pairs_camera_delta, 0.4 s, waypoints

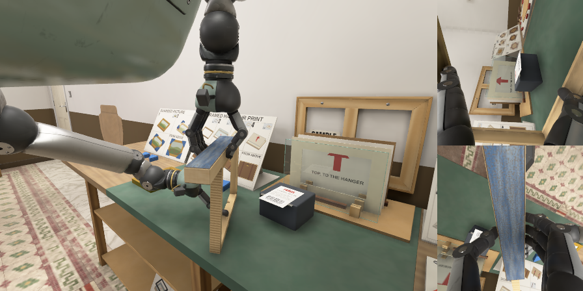R -3 11 481, -2 97 25, -97 -8 22, 38, tips 0 -26 144, 23 30 146, 0 30 146, -23 30 146. L 28 112 631, 98 6 -19, -1 97 24, 126, tips 0 90 131, 23 -93 137, 0 -93 137, -23 -93 137. Base. Camera 368, -2 -97 -24

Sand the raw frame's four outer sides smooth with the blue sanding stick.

R: position x=+2 y=+0 z=+8 rotation rx=-0.1 ry=-0.1 rz=+0.4 grip=-14 thumb thumb_x=+0 thumb_y=+31 thumb_z=-14 index index_x=+0 index_y=-19 index_z=-5 middle middle_x=+0 middle_y=-19 middle_z=-5 ring ring_x=+0 ring_y=-19 ring_z=-5 | L: rotation rx=+0.5 ry=-0.3 rz=+0.1 thumb thumb_x=+0 thumb_y=+35 thumb_z=-38 index index_x=+0 index_y=-16 index_z=-21 middle middle_x=+0 middle_y=-17 middle_z=-21 ring ring_x=+0 ring_y=-22 ring_z=-26 | base forward=+0 left=+0 turn_left=+0.0
